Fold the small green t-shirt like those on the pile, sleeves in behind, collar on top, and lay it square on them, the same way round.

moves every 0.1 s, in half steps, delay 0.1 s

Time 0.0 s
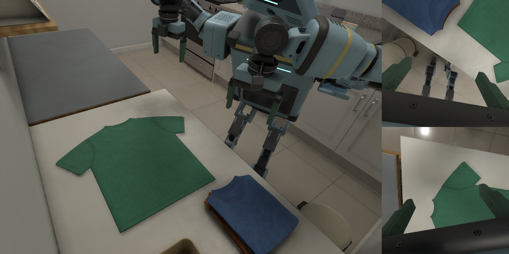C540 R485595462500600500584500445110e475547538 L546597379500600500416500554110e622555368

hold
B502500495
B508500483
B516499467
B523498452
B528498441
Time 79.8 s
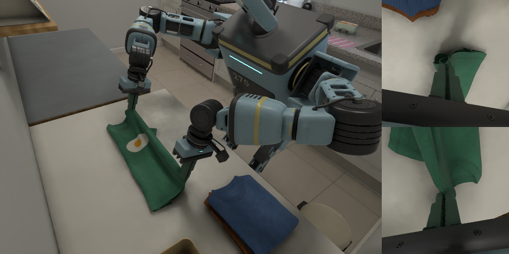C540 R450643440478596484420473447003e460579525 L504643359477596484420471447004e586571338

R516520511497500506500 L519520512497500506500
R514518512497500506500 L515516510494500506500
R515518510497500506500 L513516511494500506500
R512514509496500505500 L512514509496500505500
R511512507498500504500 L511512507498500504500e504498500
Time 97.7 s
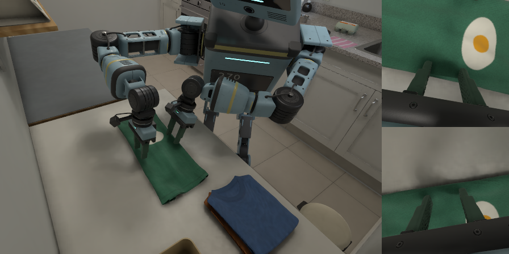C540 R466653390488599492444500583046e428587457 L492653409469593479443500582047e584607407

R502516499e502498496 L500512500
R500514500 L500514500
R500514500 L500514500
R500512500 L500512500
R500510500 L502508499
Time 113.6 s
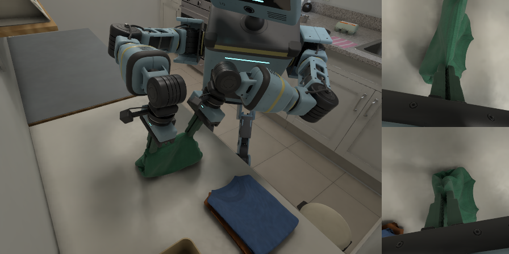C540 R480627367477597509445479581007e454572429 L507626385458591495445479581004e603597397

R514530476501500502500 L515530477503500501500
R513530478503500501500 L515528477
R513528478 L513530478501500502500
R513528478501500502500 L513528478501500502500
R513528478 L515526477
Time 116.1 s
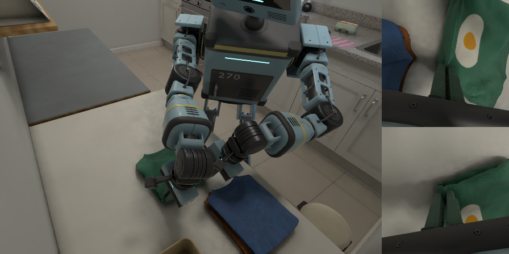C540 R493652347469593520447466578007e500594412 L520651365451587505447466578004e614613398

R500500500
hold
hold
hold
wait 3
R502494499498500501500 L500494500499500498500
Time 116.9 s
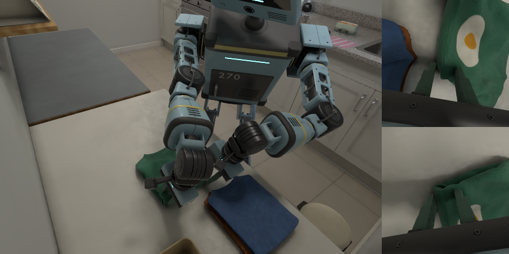C540 R493652347470593520447466578032e503595412 L520651365451587505447466578033e615613398

R506468494494500497500 L509470495496502493500
R510444489489500493500 L514446489493500488500
R508448493490500492500 L512448493497488488500
R505466497493500492500 L507466500506476490500
R501478497494500494500 L505478501509470492500
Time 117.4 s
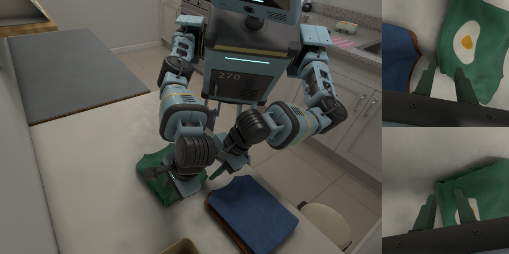C540 R494643345473595514446473580032e493587413 L522642364457590501442472577033e614606396

R499482498496500493500 L505482504509468495500
R500484500496500493500 L507484508509468495500
R501486502494500494500 L510486508510468494500
R501488502494500494500 L510488508510468494500
R498490501496502493500 L508490509509468495500
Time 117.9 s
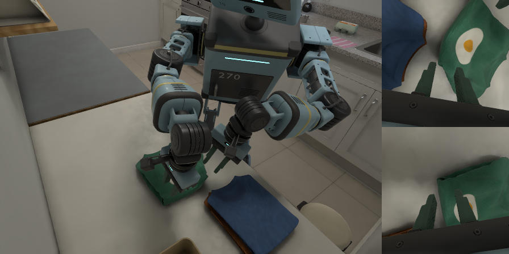C540 R495638345479597509445480581032e485582414 L524637365463593497421470553033e614602396

R498492501497502495500 L508492509509468495500
R498492501495500496500 L510492508510468494500
R500490500495500496500 L509490507509468495500
R500490500495500496500 L506490506508468498500
R500492500497500495500 L506492506506466499500e500504500
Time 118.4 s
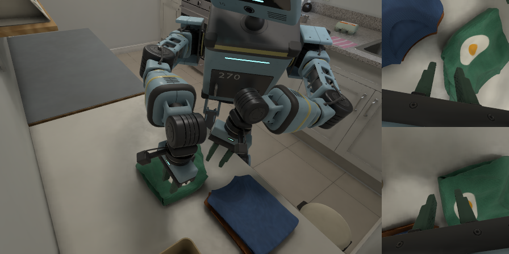C540 R494635345484599505444487582032e478580416 L526634368470595495406471521033e614600395

R500492500497500495500 L506492506506466499500
R500492500495500496500e483488507 L506494506506468499500
R500492500495500496500 L506492503504468500500
R498492501495500496500 L508492505504468500500
R498492501495500496500 L506492506506466499500
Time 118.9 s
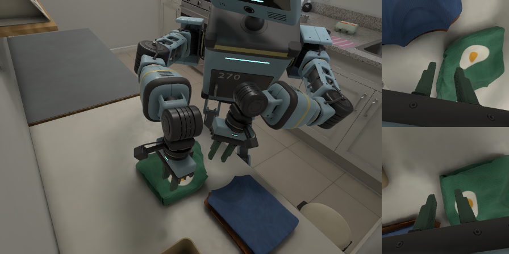C540 R494633345488599501444493582032e474578418 L528632369473596491405472489033e615600395

R500492500497500495500 L506494506506466499500
R500494500497500495500 L506494506507468500500
R500494500495500496500 L506494503507468500500
R500494500495500496500 L506496503506466499500
R498494501495500496500 L506498506504466500500
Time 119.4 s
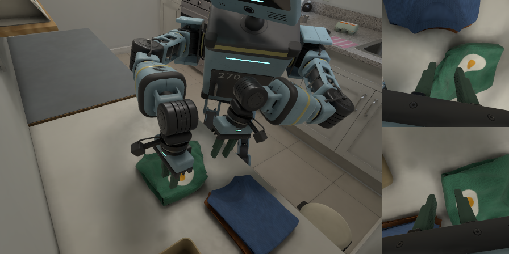C540 R494631345492600497444498583032e471577419 L530631370476597489412474460033e615599395

R498496501497500495500 L508498505504468500500
R500496500497500495500 L508498505506468499500
R500498500496500498500 L506498503506470499500
R500498500 L504500502504480500500
R500498500499500498500
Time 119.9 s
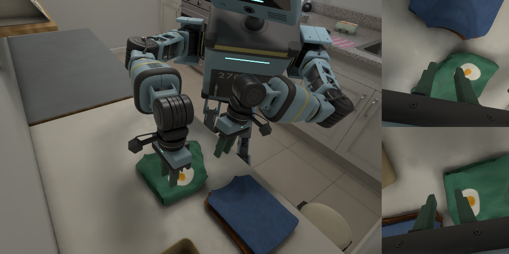C540 R494630346496600493444503583032e467577421 L532630371481597487428477434033e614599395

L500500500500500500500
hold
hold
B495496499
B487489497
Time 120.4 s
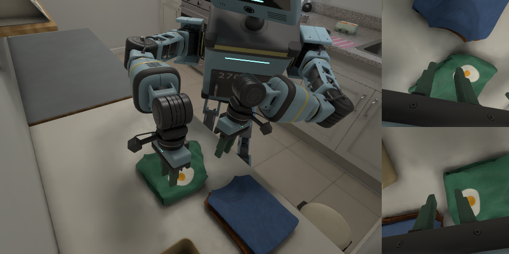C540 R494630346496600493444503583032e466577422 L532630372481597488430478432033e614599396

B478482496
B470476494
B465471493
B462469493
B462468493
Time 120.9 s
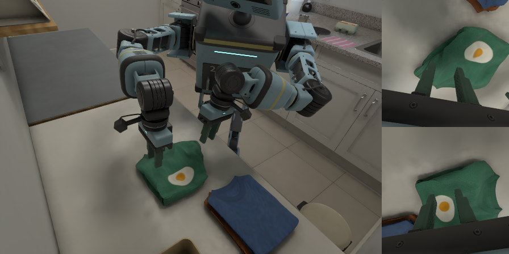C540 R481630364496600493445504584032e457577437 L519630389481597488429478433033e604599408

L500500500 B464470493
B469474494
B475480495
B484487497
B493494499
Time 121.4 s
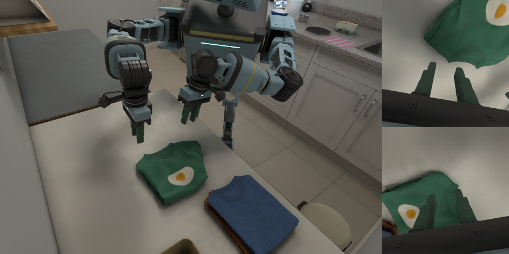C540 R466630385496600493447504585032e443577460 L505630410481597488427478435033e589599428

hold
hold
hold
hold
hold
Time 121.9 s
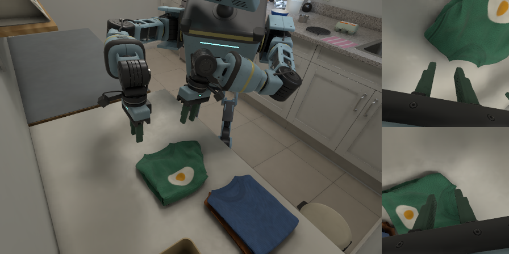C540 R466630386496600493447504585032e441577462 L505630410481597488428478435033e588599430

hold
hold
R502504499 L502504499500492500500
R502506499 L502506499501484502500
R501510497 L501510497501482502500
R501510497499498498500 L501510497504480502500
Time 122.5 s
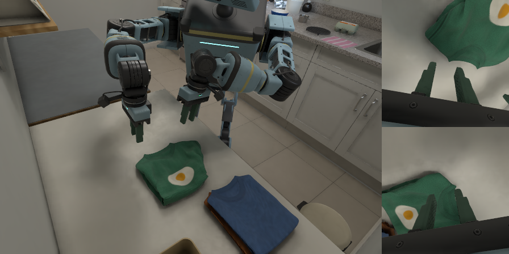C540 R466631386496600493447504585032e442577462 L505631410481597487433478429033e588600430

R502512496 L502510499504478502500
R502512496 L502510496501476502500
R502512496499500498500 L504512495501474502500
R502512496 L503514498504472502500
R502514496 L503514498504470502500
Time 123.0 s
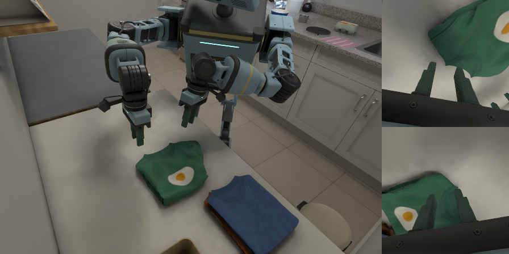C540 R466634385498600492447505584032e442579462 L505634409482597486451478415033e588602430

R502514496499498498500 L502514496502470503500
R502514496 L502514496502468503500
R502514496 L502516496504468502500
R504516495499498498500 L502516496504468502500
R504516495 L505516497504466502500
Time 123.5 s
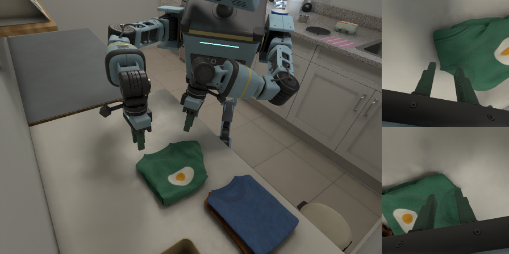C540 R467638384499600492446506584032e442582461 L506638408484597484479480404033e588605431

R502516496499500498500 L505516497504464502500
R502516496499500498500 L502514496502464503500
R502516496499498498500 L502514496502466503500
R504514495499498498500 L505514497504466502500
R504514495 L505514497505466504500
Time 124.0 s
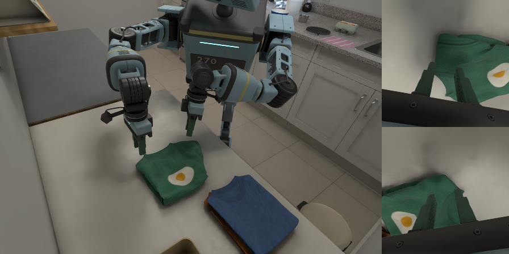C540 R468643382501600491445508583032e443584461 L507642407487597482513483402033e588608432

R503514494499500498500 L502514496503466505500
R501514495499498498500 L504516495502466503500
R502516496499498498500 L503516498504468502500
R503516498 L502516499504468502500
R503516498499500498500 L502516499504470502500
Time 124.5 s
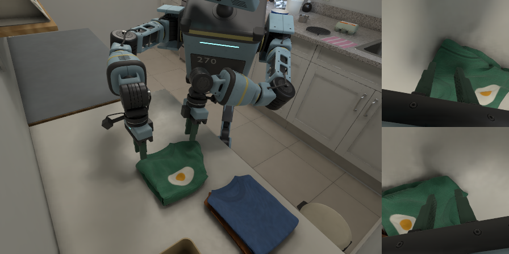C540 R469646381502599490444509582032e444586460 L508646406490598482541487410033e587611432

R502518496 L502518499501480502500
R501520497 L501520497500488500500
R502522499 L501520497
R502522499 L501520497
R499522498 L502520499
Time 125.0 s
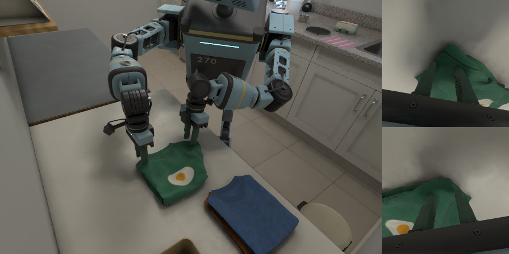C540 R469652381503599490444510582032e445590460 L508652406492598481556489418033e586614434

R499522498 L502520499
R500522500 L500520500
R500518500 L499516498e499516505
R500510500 L499510498e500512504
L500504500
